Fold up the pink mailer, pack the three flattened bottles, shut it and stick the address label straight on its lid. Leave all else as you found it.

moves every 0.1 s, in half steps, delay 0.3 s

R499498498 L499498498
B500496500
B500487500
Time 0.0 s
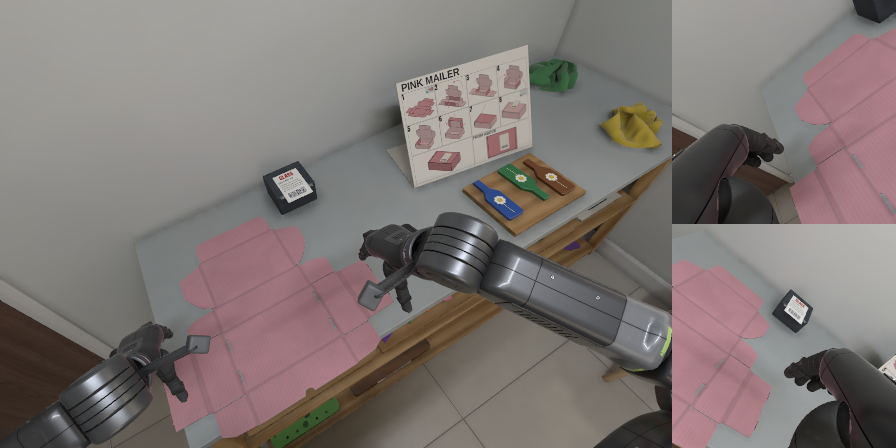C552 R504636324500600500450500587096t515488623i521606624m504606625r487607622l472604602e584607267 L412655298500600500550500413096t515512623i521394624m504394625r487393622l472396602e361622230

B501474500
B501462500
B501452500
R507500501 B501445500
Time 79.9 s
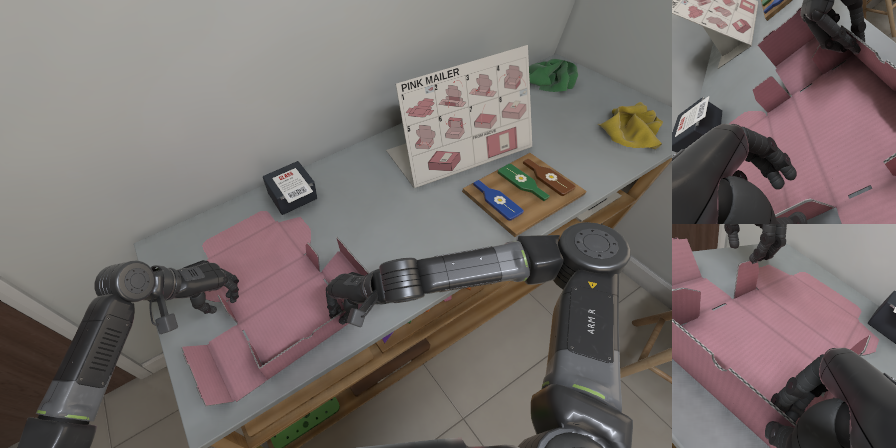C552 R482691332483597481425499566000t517538624i525553626m506549622r490543556l478542551e588636328 L418680339500600500422500438029t515476624i524431625m507431625r490460566l479461560e390639250

hold
L498518501t500497500i500503500m500503500
L495536504t500494500i500506500m500505500
L494550507m500505500e508520508
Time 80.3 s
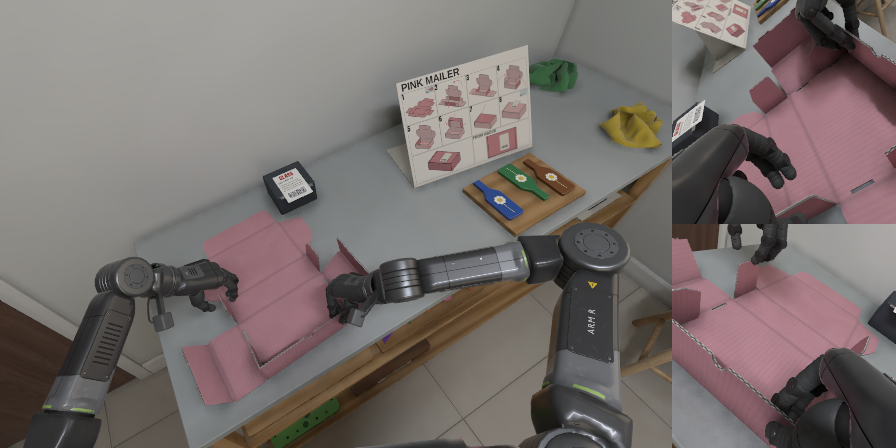C552 R482691332483597481425499566000t517538624i525553626m506549622r490543556l478542551e588636328 L417680339500600500420500440030t515476624i524431626m507431625r490460566l479461560e391639251

L494544507t500495500i500506500m500505500e508516508
L495528504t500496500i500506500m500505500
L498512501t500496500i500506500m500505500
Lt499496500i500506500m500505500
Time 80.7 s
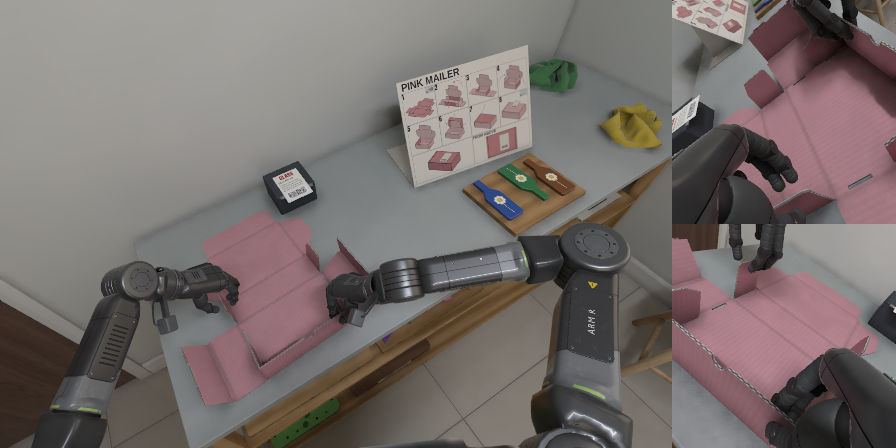C552 R482691332483597481425499566000t517538624i525553626m506549622r490543556l478542551e588636328 L416686340500600500420500440021t515471624i524435626m507435625r490460566l479461560e392642252

Lt499495500i500506500m500505500
Lt500495500i500506500m500505500
Lt500495500i500506500m500505500
Lt500495500m500506500
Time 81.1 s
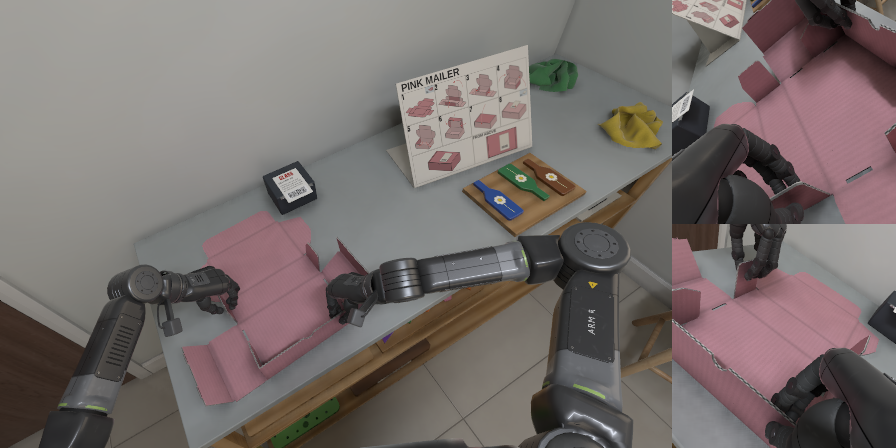C552 R482691332483597481425499566000t517538624i525553626m506549622r490543556l478542551e588636328 L416690341499600500420500440010t515466624i524442626m507441625r490460566l479461560e393643252

Lt501494498i499505498m499503498
Lt502480491i497510495m499508495r500500497l500500498
L501500497503500501500t504468483i495515492m498513491
L506496493513500510500t505465481i495517491m499515491r500500497l500500497
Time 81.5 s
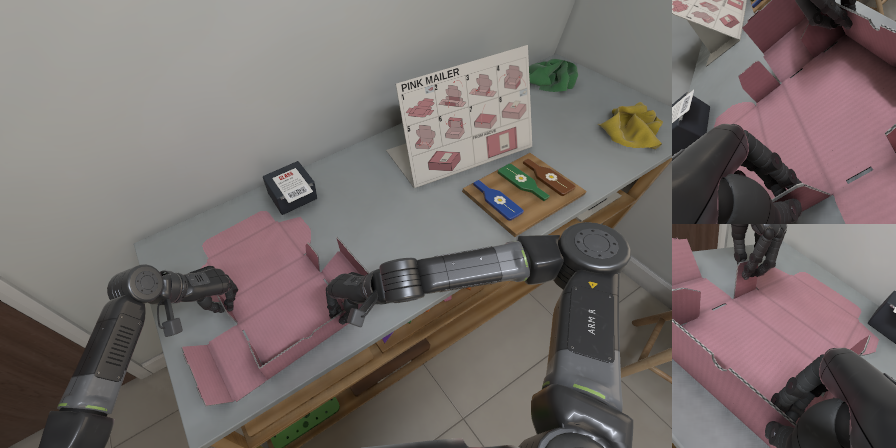C552 R482691332483597481425499566000t517538624i525553626m506549622r490543556l478542551e588636328 L416690341499600500420500440001t515463625i525448626m507447626r490460566l479461560e393643252

L512492488523500518500i495518491r500500497l501500497
L516490482532500523500r500500497
L516492477533500525500t507467483r500500497l500500498
Rt498519492i496488495 L515496476533500525500m501515491r500500497l500500498
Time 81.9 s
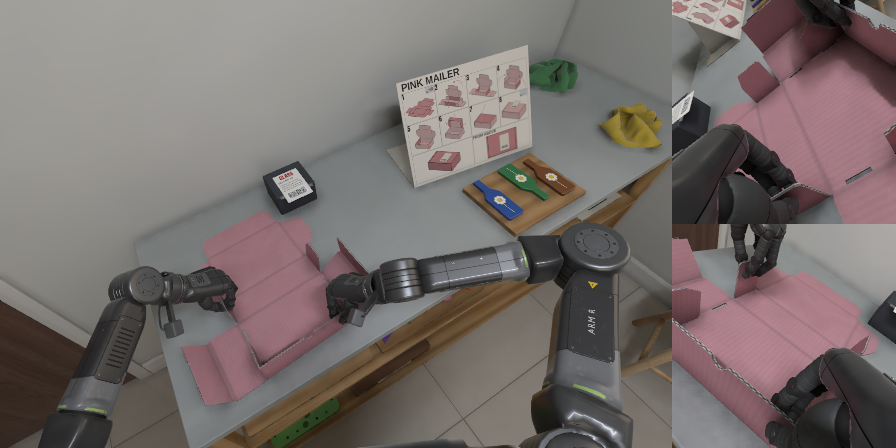C552 R482691332483597481425499566000t517538624i525553626m506549622r490543556l478542551e588636328 L417690341498600503420500440000t513460624i521448625m503447625r490460564l479461557e391643251

L516498477532500523500e472488456
L515502480529502520500t505467482r500499497l500499498
L512502484523502516500
L510504487520502515500
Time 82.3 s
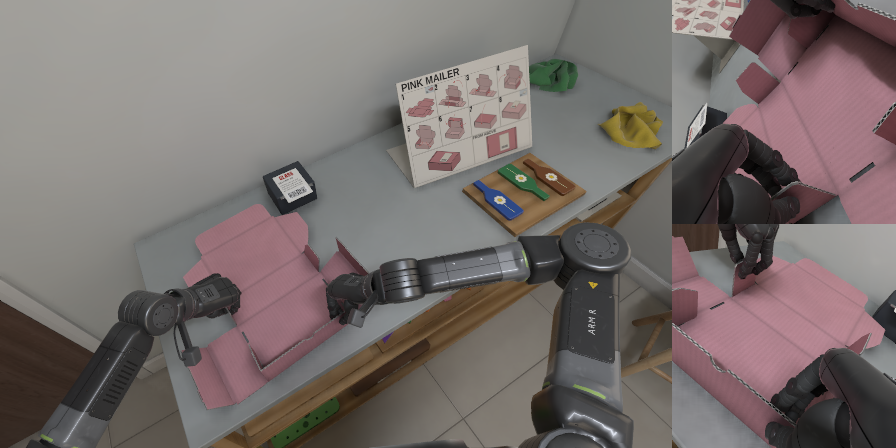C552 R482691332483597481425500566000t517537624i525552626m506549622r490543556l478542551e588636328 L419688338481595524420499440000t515460624i525449625m504448625r491460560l479460554e384642240

L510506487520500515500t504467482r499499499l500499498
L510508487520500515500
L509508485519500513500
L507512486517502514500r500499499
